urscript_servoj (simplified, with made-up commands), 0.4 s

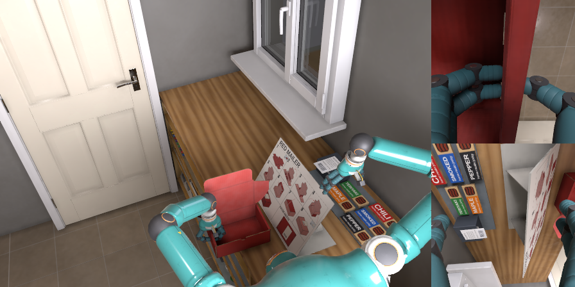R joints 127 102 -90 127 110 -88 -39, 362 -313 328, 25 0 -97, 1 100 1, 126, tips 0 -73 146, 12 72 147, -12 72 147. L joints 99 43 -108 79 104 -59 -39, 528 151 15, 1 0 -100, 0 100 0, 4, tips 0 14 130, 12 -7 130, -12 -7 131. Torso joints 478. Base. Camera -496 341 1389, 75 -18 -64, -30 -95 -8
right: servoj([2.2169, 1.7769, -1.5649, 2.2094, 1.9170, -1.5389, -0.6807])
right: rq_move(0)
right: set_thumb([0.000, -0.073, 0.146])
right: set_index([0.012, 0.072, 0.147])
right: set_middle([-0.012, 0.072, 0.147])
left: servoj([1.7364, 0.7554, -1.8794, 1.3872, 1.8224, -1.0270, -0.6809])
left: rq_move(247)
left: set_thumb([0.000, 0.014, 0.130])
left: set_index([0.012, -0.007, 0.130])
left: set_middle([-0.012, -0.007, 0.131])
set_torso([0.478])
set_base([0.000, 0.000, 0.0000])

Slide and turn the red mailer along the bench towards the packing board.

right: servoj([2.1097, 1.7669, -1.6048, 2.0099, 1.8788, -1.5259, -0.9118])
right: rq_move(65)
right: set_thumb([0.000, -0.057, 0.146])
right: set_index([0.012, 0.053, 0.147])
right: set_middle([-0.012, 0.052, 0.147])
left: servoj([1.7631, 0.7587, -1.8933, 1.5174, 1.7711, -0.9989, -0.5146])
left: rq_move(255)
left: set_thumb([0.000, 0.002, 0.123])
left: set_index([0.012, 0.004, 0.123])
left: set_middle([-0.012, 0.002, 0.126])
